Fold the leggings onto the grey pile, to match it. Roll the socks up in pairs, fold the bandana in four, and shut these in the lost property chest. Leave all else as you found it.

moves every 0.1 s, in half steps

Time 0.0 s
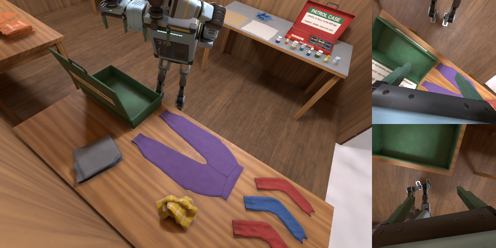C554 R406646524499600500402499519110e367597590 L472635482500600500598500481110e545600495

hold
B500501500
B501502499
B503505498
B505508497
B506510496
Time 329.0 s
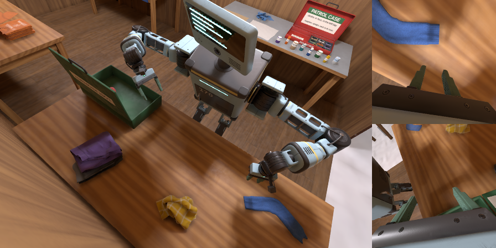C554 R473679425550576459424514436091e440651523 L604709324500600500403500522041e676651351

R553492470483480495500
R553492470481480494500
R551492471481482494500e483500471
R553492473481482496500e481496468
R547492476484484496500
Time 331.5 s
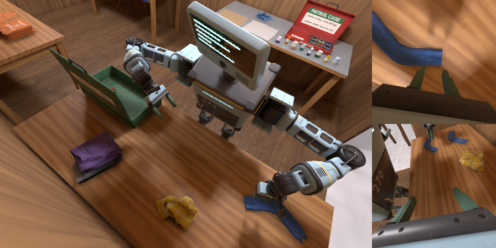C554 R494676394563564457441503419091e438651491 L607709303499600500403499522041e679651330

L501528501
L500560500
L501570499
L501560499
L500550500
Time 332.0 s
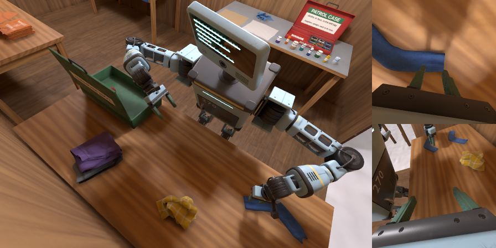C554 R494676394563564457441503419091e438651491 L607723303500600500403500522041e678653329

L500542500499500499500
L500534500
L500530500
L500526500
L500522500
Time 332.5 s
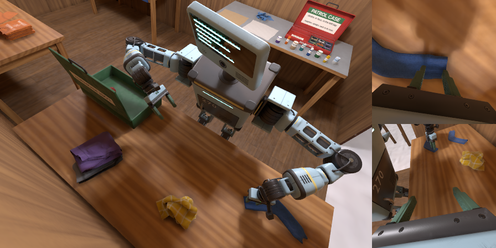C554 R494676394563564457441503419091e438651491 L607731303500600500403500522041e677654327

L500516500
L500510500
hold
hold
L500500500
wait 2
L500502500
L500504500
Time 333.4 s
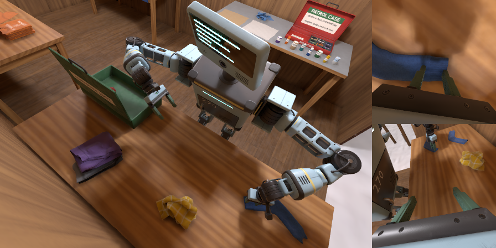C554 R494676394563564457441503419091e438651491 L607733303500600500403500522041e676654327

L500506500
L500506500
L500506500
L500506500
L500506500
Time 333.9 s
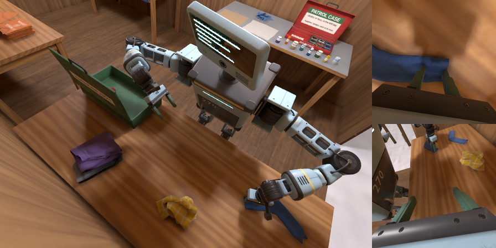C554 R494676394563564457441503419091e438651491 L607735303500600500403500522041e676655327

hold
hold
L501506501500500500492
hold
hold
L503504500501500499497
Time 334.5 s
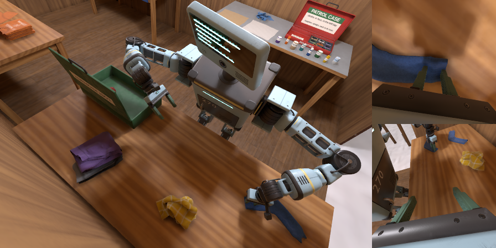C554 R494676394563564457441503419091e438651491 L607735303500600499403500523030e676655327

hold
L501506499
L501506499501500499494
hold
hold
hold
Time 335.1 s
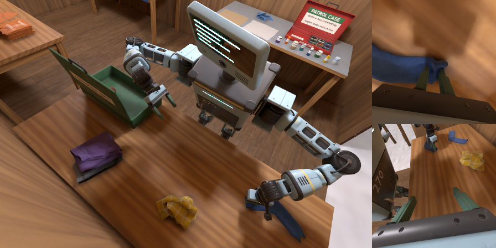C554 R494676394563564457441503419091e438651491 L607735303500600500403500523025e676655327

L503506500499500499492
hold
L501506501500500500497
hold
L503506500501500499495
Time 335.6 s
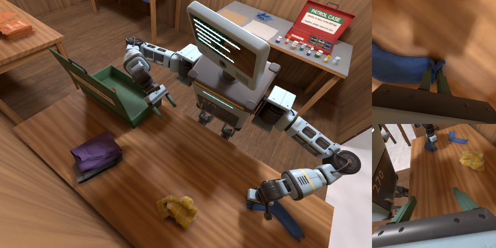C554 R494676394563564457441503419091e438651491 L607735303499600499403500523015e676655327

hold
L503506500501498499497
hold
L501506501500500500500
hold
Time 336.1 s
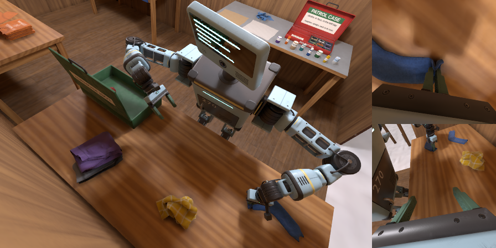C554 R494676394563564457441503419091e438651491 L607735303500600500403500522006e676655327

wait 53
L501504501
L501500501
L503494500
L504480498501498501500
L504466498502498504500
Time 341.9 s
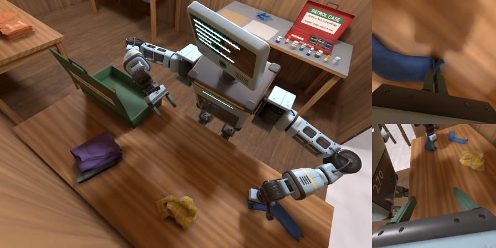C554 R494676394563564457441503419091e438651491 L607732303499600500402499522005e677654328

L507450498503498506495
L511440497503496506500
L510434498503496506500
L507434501503496506500
L506436503502498507500
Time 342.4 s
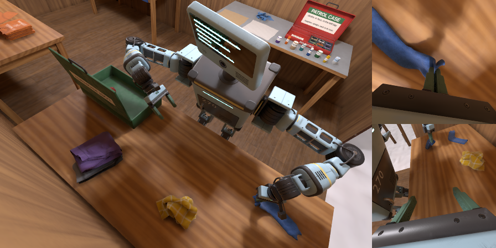C554 R494676394563564457441503419091e438651491 L610715303493600502402493519004e682653334

L503440506503500508500
L500442506503500508500
L500442506502500510500
L503440506502500510500
L504440507505500510500
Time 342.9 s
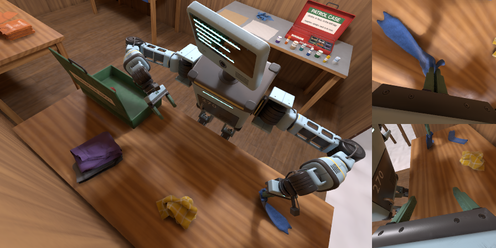C554 R494676394563564457441503419091e438651491 L611699304485599504403484519004e686653338

L503442508505500510500
L502444510503500511500
L503444508502500510500
L505446510503500508500
L505450510503500508500
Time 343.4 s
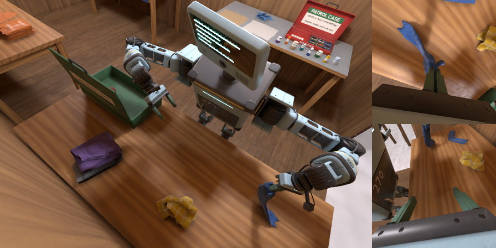C554 R494676394563564457441503419091e438651491 L612684307476597507405475518004e688653341

L502454510503500511500e504506507
L499454513502500510500e504506504
L498454517503500508500e501502501
L492454523502500507500e499496499
L487456529503500506500e498496496
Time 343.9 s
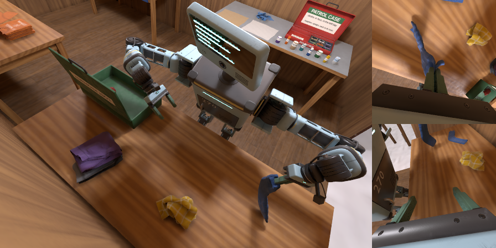C554 R494676394563564457441503419091e438652491 L611672312468594508407467518004e689653342

L483456533502500507500e497494494
L479458535503500508500e496492493
L477464536503500508500e496492493
L474470536503500508500e494494492
L474478536502500507500
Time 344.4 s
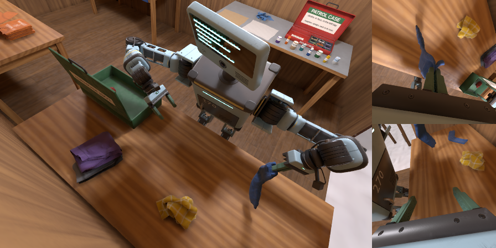C554 R494676394563564457441503419091e438651491 L605662321462592510410461517004e687651340

L476486535502500507500
L477494533
L478502529
L478510529501500501500
L480514528
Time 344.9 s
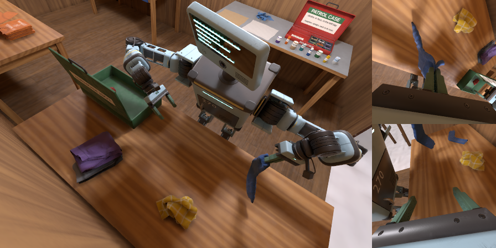C554 R494676394563564457441503419091e438651491 L599662330460591510411458517004e686650339

L486508517
hold
L500500500
hold
hold
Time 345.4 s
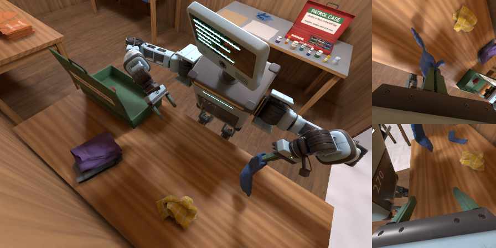C554 R494676394563564457441503419091e438651491 L598663331459591511411458517004e686650338

hold
hold
hold
hold
hold
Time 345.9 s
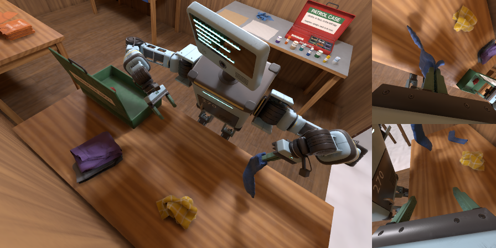C554 R494676394563564457441503419091e438651491 L598663331459591511411458517004e686650338

hold
hold
hold
hold
hold
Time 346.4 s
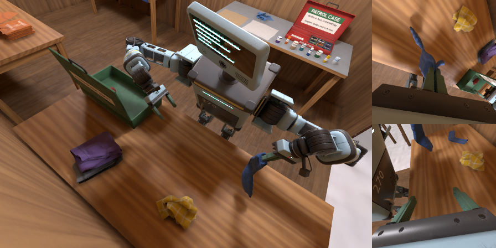C554 R494676394563564457441503419091e438651491 L598663331459591511411458517004e686650338

hold
hold
hold
hold
hold
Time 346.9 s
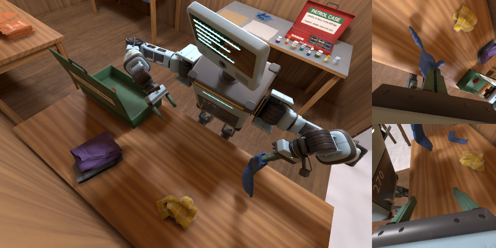C554 R494676394563564457441503419091e438651491 L598663331459591511411458517004e686650338

hold
hold
hold
hold
hold
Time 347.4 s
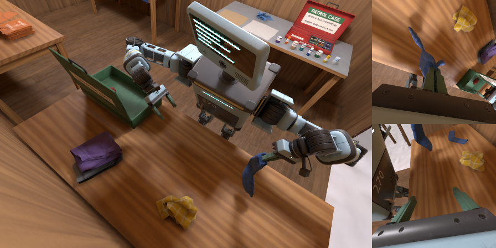C554 R494676394563564457441503419091e438651491 L598663331459591511411458517004e686650338

hold
hold
hold
hold
hold
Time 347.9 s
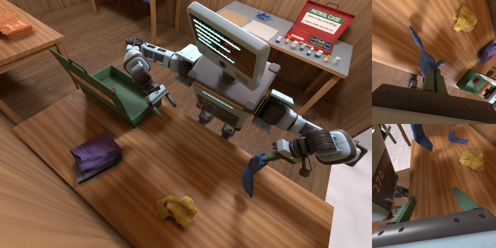C554 R494676394563564457441503419091e438651491 L598663331459591511411458517004e686650338

hold
hold
hold
hold
hold
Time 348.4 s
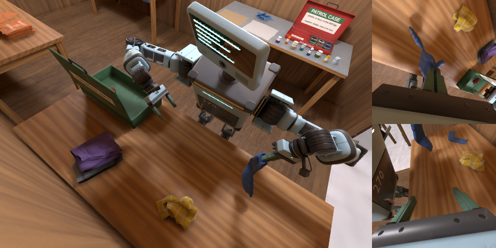C554 R494676394563564457441503419091e438651491 L598663331459591511411458517004e686650338

hold
hold
hold
hold
L489522503500500497500
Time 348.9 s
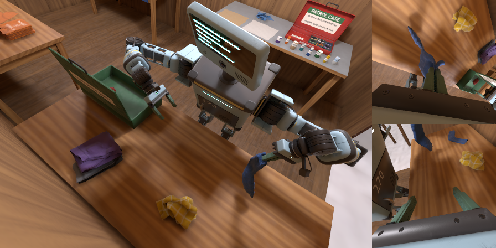C554 R494676394563564457441503419091e438651491 L597663331460591510411458517004e686650338

L479542505497500494500
L472550507497500492500
L469550507498500493500
L466552507497500494500
L465550508497500494500
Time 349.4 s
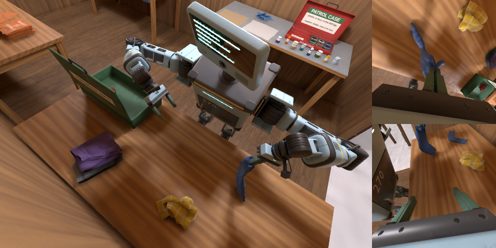C554 R494676394563564457441503419091e438651491 L589677333466594509408465518004e682649333

L464550510497500492500e465484467
L459552508497500489500e456480459
L454554509497500489500e442478451
L451554512497500489500
L451552514497500492500
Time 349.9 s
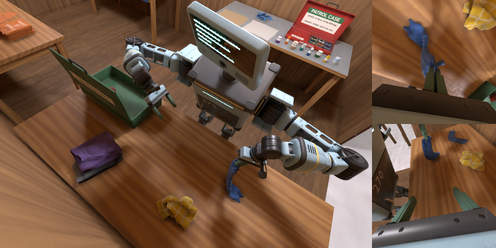C554 R494676394563564457441503419091e438651491 L577691335475597506405475518004e669644321

L450556516497500492500
L448556514497500489500
L447554516497500489500
L448552514497500489500e405496464
L450550513495500490500
